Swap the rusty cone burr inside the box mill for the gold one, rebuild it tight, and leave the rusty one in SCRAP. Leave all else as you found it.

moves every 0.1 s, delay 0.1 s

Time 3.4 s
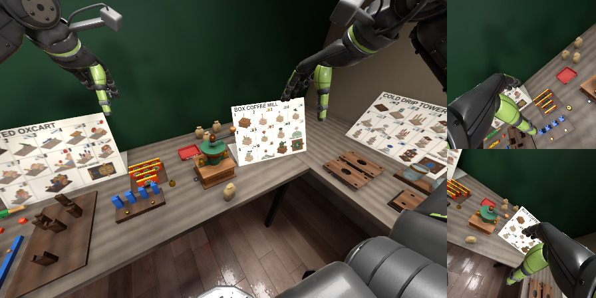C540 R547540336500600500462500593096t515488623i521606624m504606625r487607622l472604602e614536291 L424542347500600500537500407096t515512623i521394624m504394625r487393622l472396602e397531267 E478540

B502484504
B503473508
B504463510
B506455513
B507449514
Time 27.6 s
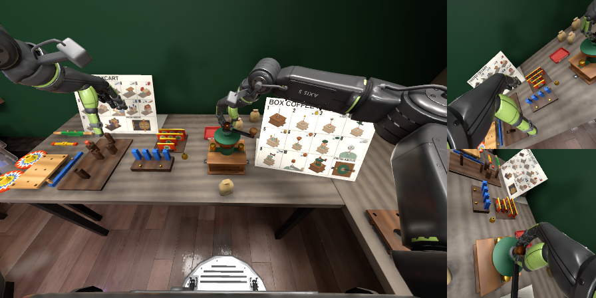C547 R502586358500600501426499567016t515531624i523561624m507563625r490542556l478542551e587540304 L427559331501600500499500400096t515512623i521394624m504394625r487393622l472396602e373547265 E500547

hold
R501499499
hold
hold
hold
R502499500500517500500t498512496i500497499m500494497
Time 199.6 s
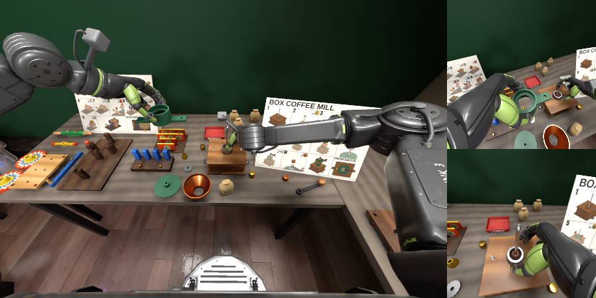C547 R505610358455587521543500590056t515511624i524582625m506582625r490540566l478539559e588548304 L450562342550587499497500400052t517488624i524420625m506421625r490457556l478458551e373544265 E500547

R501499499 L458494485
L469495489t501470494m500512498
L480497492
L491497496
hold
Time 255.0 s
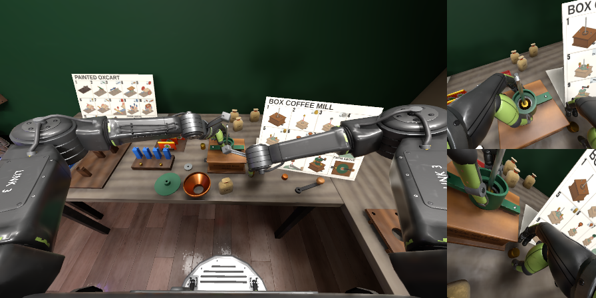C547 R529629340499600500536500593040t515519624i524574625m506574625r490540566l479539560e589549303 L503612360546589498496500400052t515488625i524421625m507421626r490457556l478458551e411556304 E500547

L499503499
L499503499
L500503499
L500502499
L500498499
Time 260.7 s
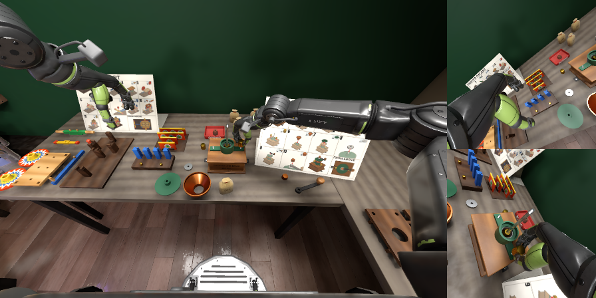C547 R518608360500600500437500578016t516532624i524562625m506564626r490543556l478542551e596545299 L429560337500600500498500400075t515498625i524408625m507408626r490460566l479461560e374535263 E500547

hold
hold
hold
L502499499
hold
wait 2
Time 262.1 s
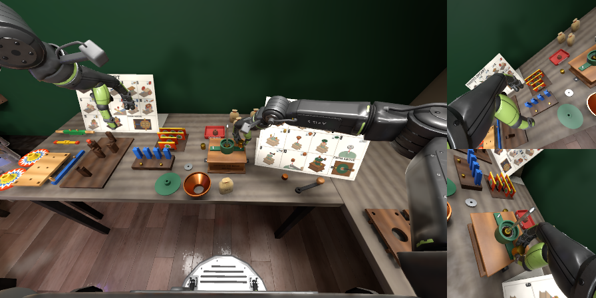C547 R518610360500600500437500578016t516532624i524562625m507564625r490543556l478542551e596546300 L429560337500600500498500400075t515498625i524408625m507408626r490460566l479461560e374535263 E500547

R501504499
R501505499
R501505499
R501503500
R501499500
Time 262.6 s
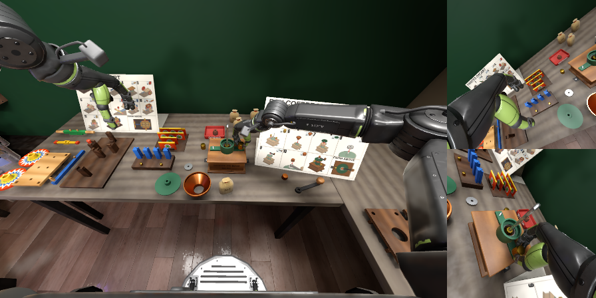C547 R518612360500600500437500578016t516532624i524562625m507563625r490543556l478542551e596547300 L429560338500600500498500400075t515498625i524408625m507408626r490460566l479461560e374535263 E500547

hold
hold
hold
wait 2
R501499500500506500500
R501500500500520500500
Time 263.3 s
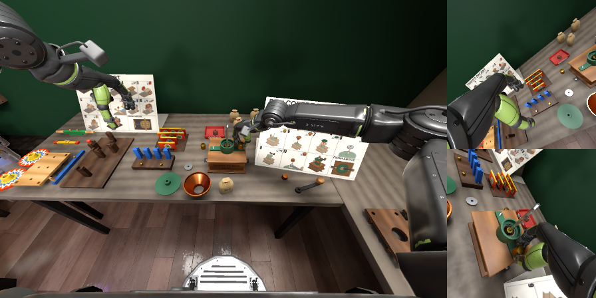C547 R518612360500600500437500578016t516531624i524562625m507563625r490543556l478542551e596547300 L429560338500600500498500400075t515498625i524408625m507408626r490460566l479461560e374535263 E500547

R501500500500534500500
R501499501501543500500
R501499501501547500500
R501499502501548500500
R502500502500548499500t502517495i499495499
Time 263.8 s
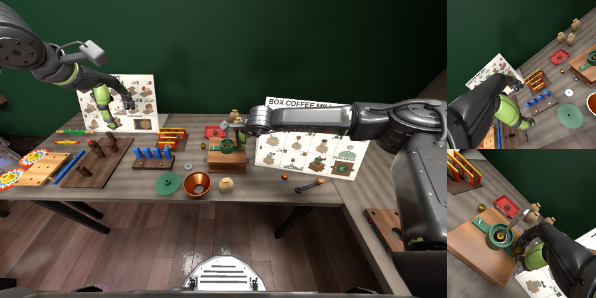C547 R518612360499600500494500600016t516531624i524561625m507563625r490543556l478542551e588546304 L429560338500600500498500400075t515498625i524408625m507408626r490460566l479461560e374535263 E500547

R502500502500548499500
R502499501501547500500
R503499501501543500500
R503500501500534499500
R502500500500518499500
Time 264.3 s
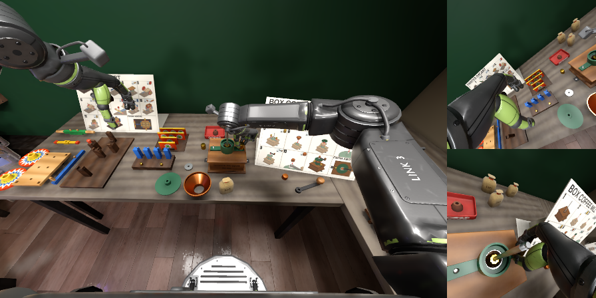C547 R518612361499600500572501570016t515530624i524560625m507562625r490543556l478542551e569548311 L429560338500600500498500400075t515498625i524408625m507408626r490460566l479461560e374535263 E500547

Rt503518494i499498499m499493497
hold
hold
R502500499500496500500t501511497i500498499m500495498
R502500498500490500500t500501500i500499500m500499500
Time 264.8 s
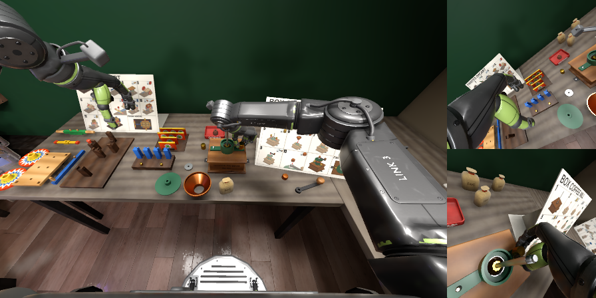C547 R518612361500600500582500558016t516531624i523561625m506562625r490543556l478542551e564549311 L429560338500600500498500400075t515498625i524408625m507408626r490460566l479461560e374535263 E500547

R502500499500474500500t499497500i500501500m500501500
R502500499500458500500t499496500i500503500m500504500
R502500498500448500500t499495500i500506500m500506500r500499501l500499501
R502499498500443500500t499496500r500499502
R501498498500443500500t499498500i500504500r500498506l501498505
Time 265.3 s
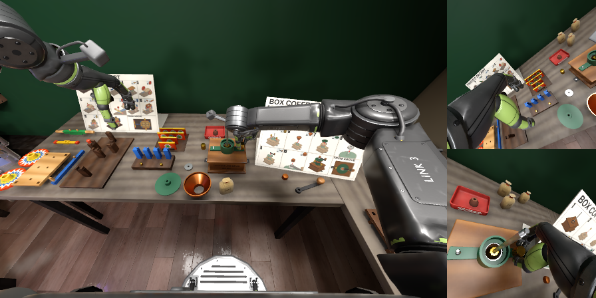C547 R518613360500600500537500593024t516526624i524565625m506566625r490543556l478541551e579547308 L429560337500600500498500400075t515498625i524408625m507408626r490460566l479461560e374535263 E500547

R501499498500445500500t500505500i500497500m500497500r500498510l501498508e534497484
R501499498500451501500t500507500m500495500
R500498499500458501500i500496500e515495491
R500498500501475501500t500505500i500495500m500495500e504489496
R501497500501496501500t500503499i500499500m500498499
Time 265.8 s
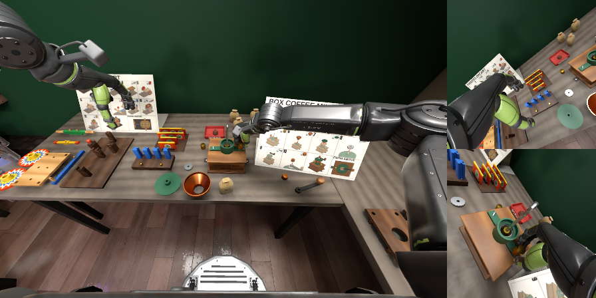C547 R518613360501600499446501584020t515530625i524565625m506565625r490540566l479539559e594545301 L429560337500600500498500400075t515498625i524408625m507408626r490460566l479461560e374535263 E500547

R501498499500515501500t500510497i499497499m500497498r500500497l500501498
R501498499500530500500t501516495i499494498m500494497l501500497
R501498499500539500500t501516495i499493498m500493497l501500497
R500498500501548500500t502516495i499492497m500492497r500500497l501501498
R500498500501555500500l500500498
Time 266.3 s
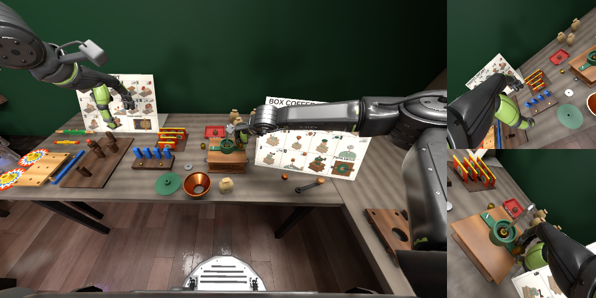C547 R518613360501600499475501597017t515532624i524563625m506563625r490540564l479539557e590541302 L429560337500600500498500400075t515498625i524408625m507408626r490460566l479461560e374535263 E500547

R501497500501558500500t502516495r500500497l500500498e452500517
R501497500501557500500m500493498r500500497l500500498
R501497500501551500500
R501497500500540500500t502512497i499495499m500495499l500500499
R502497500500518500500t501503499i500499500m500499499r500500501l500500501
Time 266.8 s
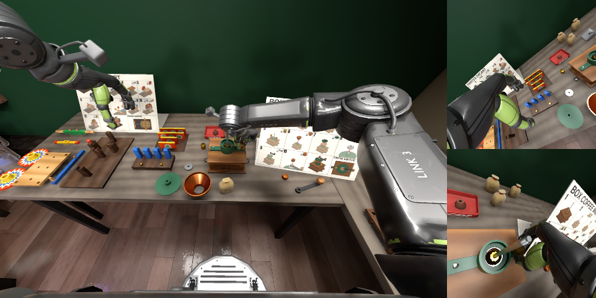C547 R518613360500600501569500572016t514531624i524562625m506562625r491540559l479540554e568543310 L429560337500600500498500400075t515498625i524408625m507408626r490460566l479461560e374535263 E500547

R502497499500496500500t501499500i500502500m500501499
R502498500500473500500t501497500i500504500m500503499
R501499500499456500500t500496500i500505500m500505500
R501499498499447500500i500503500m500503500
R501499498499443500500
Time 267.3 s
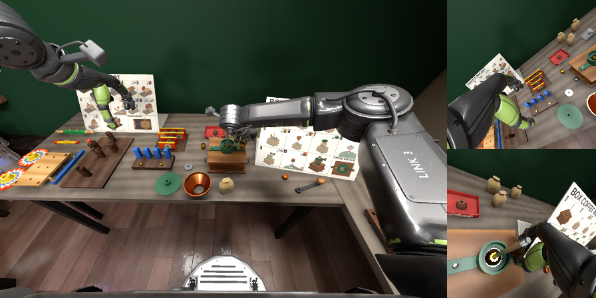C547 R518613361500600500554499584024t515527625i524566625m506565624r491540560l479540555e572542309 L429560337500600500498500400075t515498625i524408625m507408626r490460566l479461560e374535263 E500547

R501500498499443500500r500500501l500500501
R501500498500446501500t500506500i500497501m500497501r499500506l500499505e533497485
R501500498500453501500
R501499499500460501500t500506500i500496501m500496501e513495492
R500499500500476501500t500501500i499499500m500499500r500500501
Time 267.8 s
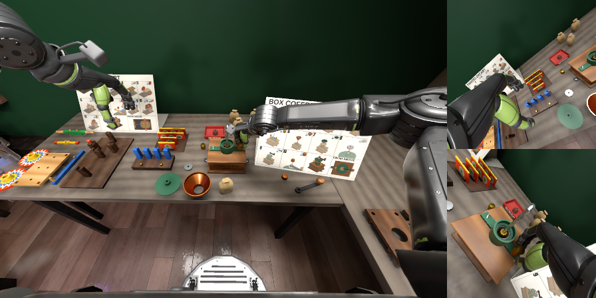C547 R518613360501600500459501591021t515529625i524565626m506565625r490540565l478539559e591540301 L429561337500600500498500400075t515498625i524408625m507408626r490460566l479461560e374535263 E500547

R500498500500495501500t501507498i499495498m500497498r500500499l501500499
R501499499500514501500t501514495i499493497m500495497r500500497l501500497e498504502
R501499499500530500500t502518494i499492497m500493497e495511505
R500498499501540500500m500494498r500500497l501500497
R500498500501548500500i498491498r500500497l501501497
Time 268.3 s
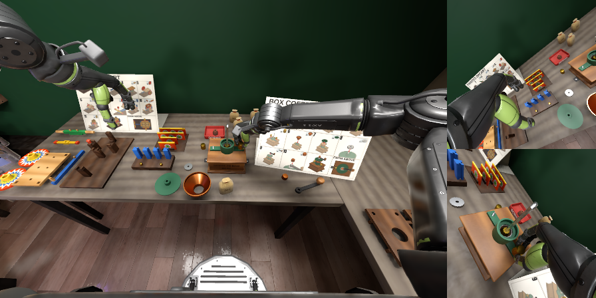C547 R518613360501600499460501592016t514532624i524563625m506563624r490540564l479539557e592541301 L429560337500600500498500400075t515498625i524408625m507408626r490460566l479461560e374535263 E500547

R500498500501555501500
R501498500501559500500r500500497l500500498
R501498500500558500500r500501497l500500498
R501498500500551500500
R501498500500539499500t502512497i499495499m500496499r500500499
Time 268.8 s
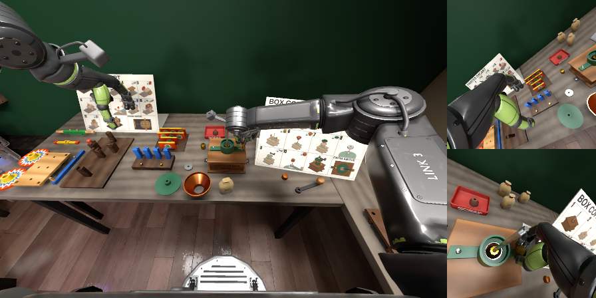C547 R518613360500600500556500583016t514531624i524563625m506562624r490540559l479539554e573543309 L429561338500600500498500400075t515498625i524408625m507408626r490460566l479461560e374535263 E500547

R502497499500518499500t501504499i500499499m500499499r500499501l500500501
R502498499500496500500t501499500i500502500m500501500
R502498500500473500500t501497500i500504500m500503500
R501498499499456500500t501496500i500505500m500505500
R501499499499447500500
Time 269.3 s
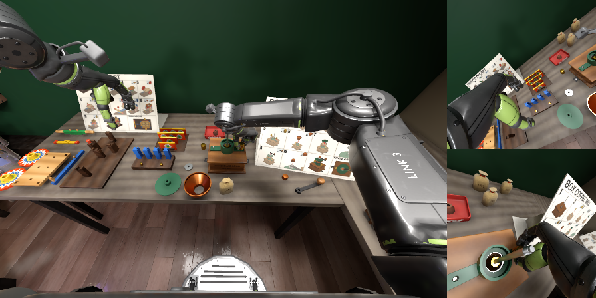C547 R518613360500600501568499573021t514528624i524565625m506564625r490540560l478540554e569544310 L429561337500600500498500400075t515498625i524408625m507408626r490460566l479461560e375535263 E500547

R501500498499443500500t500498500m500502500
R501500498499443500500e543498483
R501499498500446501500t501506500i500495500m500497501r500500506l500499506e534496484
R500499499500453501500t501506500m500496501
R500499499500460501500t501506500i500495500m500496500e511494493
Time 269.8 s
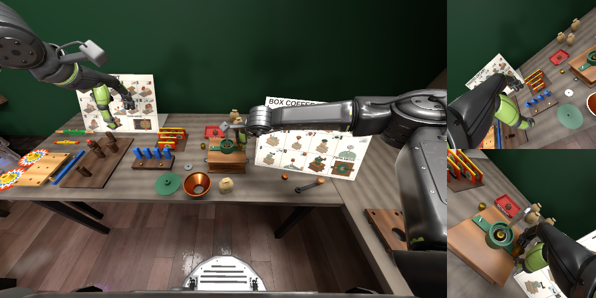C547 R518613360501600500466501594023t515528624i524566625m506566625r490539563l478539557e592541301 L429560337500600500498500400075t515498625i524408625m507408626r490460566l479461560e374535263 E500547

R501499500500473501500t500501500i499500500m500499500r500501502
Rt501506498i499496499m500497499r500501500l501501499
R500499499500498501500t501513496i499493498m500495498r500500497l501501497
R500498499t501517495i499491498m500493497r500500497
Rt501516495i499492497r500500497l501500497
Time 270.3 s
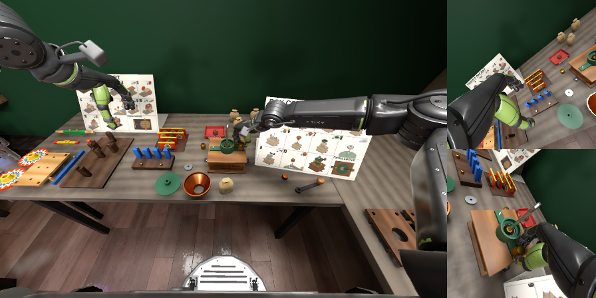C547 R518613360501600500438500578018t515531624i524564625m506563625r490540565l479539558e593540300 L429560337500600500498500400075t515498625i524408625m507408626r490460566l479461560e374535263 E500547

Rt501517495i498491497m499493497r500500497l501500498
Rl500500498
Rr500500497l500500498
Rm500494498r500500497l500500498
hold
Rr500501498l500501498
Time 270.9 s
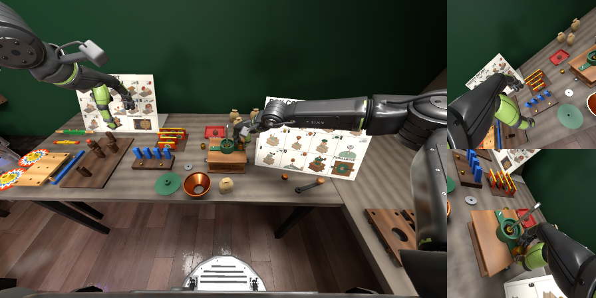C547 R518613360500600500438500578016t514531624i523563625m505562624r491540559l479539554e593540300 L429560337500600500498500400075t515498625i524408625m507408626r490460566l479461560e374535263 E500547

hold
hold
R500498499500504500500r499501499l500501499
R500498498500510500500
R500498498500522500500e497507503
R500498499500534500500r500501499l500501499e493512506
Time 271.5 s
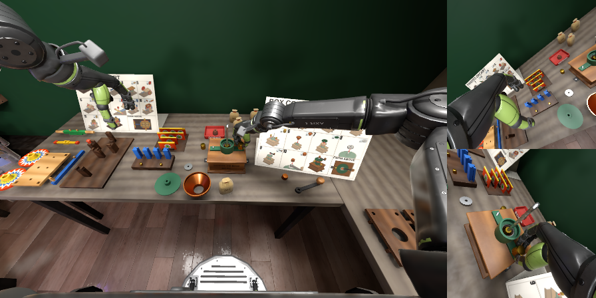C547 R518613360501600500447500585016t514531624i523563625m506562625r490542557l478541551e593539300 L429560337500600500498500400075t515498625i524408625m507408626r490460566l479461560e374535263 E500547

R501498499501543500500
R501498499501552500500
R501498500501557500500
R501497500501559500500
R501497500500555499500
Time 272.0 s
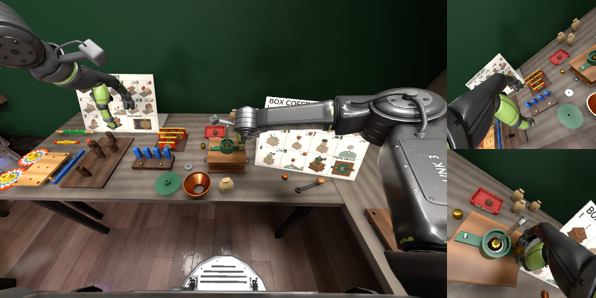C547 R518613360499600500534500594016t513531624i523563625m506562625r490542556l478542551e581543306 L429560337500600500498500400075t515498625i524408625m507408626r490460566l479461560e374535263 E500547

R501498500500548499500t505517494r500501500
R502497499500532499500t503509498i500496499m500497499
R502497499500510499500t501500500i500501500m500499500r500499500
R502498499500486500500t500498500i500502500m500502500r500499500
R502498499500465500500t500496500i500504500m500504500
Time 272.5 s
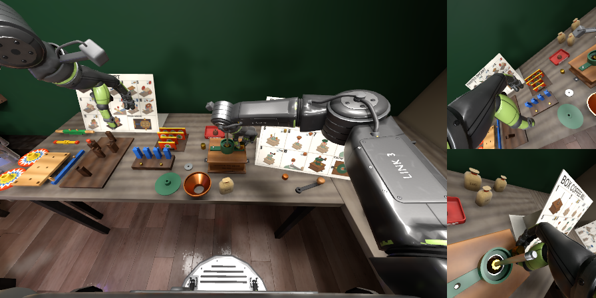C547 R518612360500600500578499563019t513529625i524564625m506562625r490542556l478542551e565546311 L429560337500600500498500400075t515498625i524408625m507408626r490460566l479461560e375535263 E500547

R501499499499452500500t501495500i500506500m500506500r500499502l500499501
R501500498499445500500t502495500i500504500m500505500r500497503l501497503
R501500498499443500500t502498500r500499506l500499504
R501500498500445500500l500499503e538498484
R501500498500449500500t501507500i500496500m500495500r500501507l501499506e528495486
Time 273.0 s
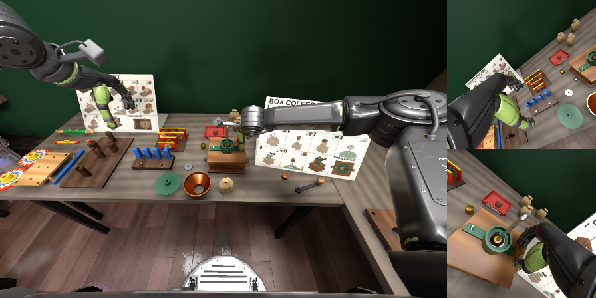C547 R517612360501600500495500600030t515524625i523569625m506569625r490540561l478540554e585543305 L429560337500600500498500400075t515498625i524408625m507408626r490460566l479461560e374535263 E500547

R501500498499456501500l501499505
R501499499500465501500t500506500i500496500e510497494
Rt500502500i500496500m500495500
R501499500500503501500t500499500i500496500m501500500
R501500499499522501500t500504499i500499500m500499500e496509504
